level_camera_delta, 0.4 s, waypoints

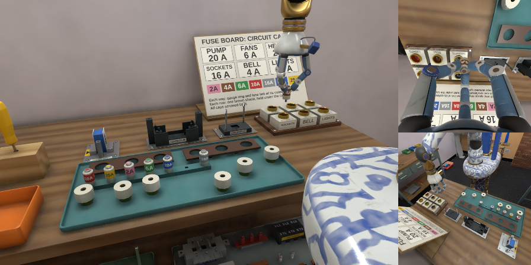R 249 214 752, -1 100 -2, -98 0 22, 17, tips 0 -17 146, 14 8 145, -14 9 146. Base. Camera 371, -2 43 90, 100 4 0

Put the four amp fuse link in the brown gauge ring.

R572522548501500501485t500509495i490495495m509490494 B500500500
